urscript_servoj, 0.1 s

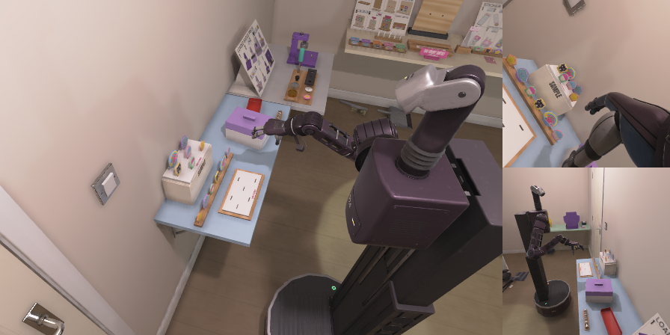R joints -27 30 39 139 30 -67 -5, 347 -400 258, 29 -34 -89, 95 0 31, 81, tips 13 -8 104, 20 85 105, 5 87 105, -8 34 56, -18 33 50. Torso joints 778. Base. Camera 357 442 1019, 3 -67 -74, -100 -9 4
servoj([-0.4718, 0.5183, 0.6874, 2.4230, 0.5260, -1.1644, -0.0817])
rq_move(0)
set_thumb([0.013, -0.008, 0.104])
set_index([0.020, 0.085, 0.105])
set_middle([0.005, 0.087, 0.105])
set_ring([-0.008, 0.034, 0.056])
set_little([-0.018, 0.033, 0.050])
set_torso([0.778])
set_base([0.000, 0.000, 0.0000])

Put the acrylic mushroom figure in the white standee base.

servoj([-0.4054, 0.5125, 0.5764, 2.3975, 0.4131, -1.1978, -0.0661])
rq_move(74)
set_thumb([0.013, 0.006, 0.105])
set_index([0.020, 0.073, 0.105])
set_middle([0.005, 0.075, 0.105])
set_base([0.000, 0.000, -0.0001])
